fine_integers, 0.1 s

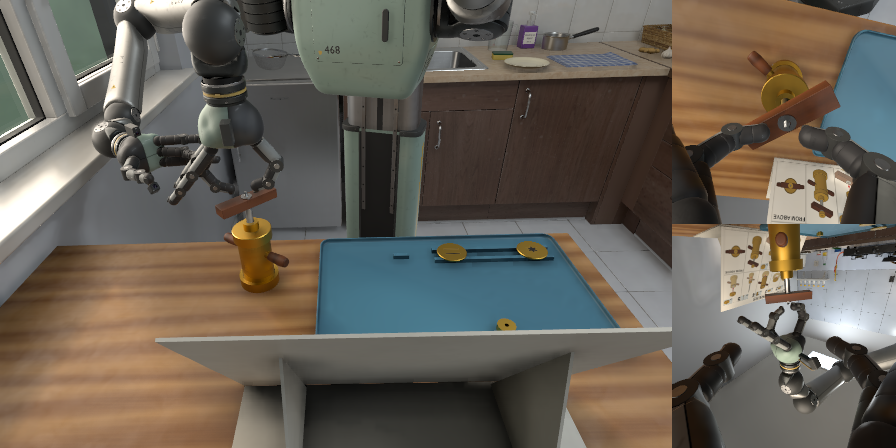R 480 -253 170, 34 94 0, -94 34 0, 80, tips 0 -50 145, 23 102 129, 0 48 147, -23 102 129. L 542 -60 184, -1 0 -100, -44 90 1, 24, tips 0 22 129, 23 -102 130, 0 -20 131, -23 -102 130. Base. Camera 1038 292 505, -78 -31 -55, -35 94 -3
47982,-25309,16987,-9558,13502,9487,7996,0,-5000,14460,2303,10243,12906,0,4766,14659,-2303,10240,12908,54210,-5971,18419,7121,-30474,-68,2385,0,2186,12894,2303,-10190,12983,0,-1969,13058,-2303,-10182,12996,0,0,0

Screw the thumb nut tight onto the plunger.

47985,-25295,16993,-9560,13503,9484,7985,0,-4987,14463,2303,10249,12899,0,4831,14651,-2303,10246,12902,54194,-5952,19740,7124,-30470,-70,2398,0,2173,12899,2303,-10284,12944,0,-1985,13054,-2303,-10254,12958,2,-6,2
